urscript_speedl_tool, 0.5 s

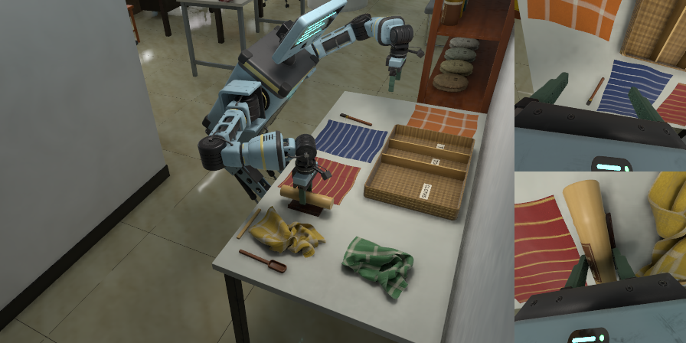R 107 975 1139, 1 100 1, -47 1 -89, 45. L 534 812 1661, 0 100 0, -47 0 -88, 110. Base. Camera 1825, -4 60 80, 100 7 0

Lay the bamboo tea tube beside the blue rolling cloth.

speedl(in_tool([-0.003, -0.089, -0.082, 0.00, 0.00, -0.24]), a=5) # right
rq_move(165) # right
speedl(in_tool([0.000, 0.000, 0.000, 0.00, 0.00, 0.00]), a=5) # left
rq_move(0) # left
set_base([0.000, 0.000, 0.000])
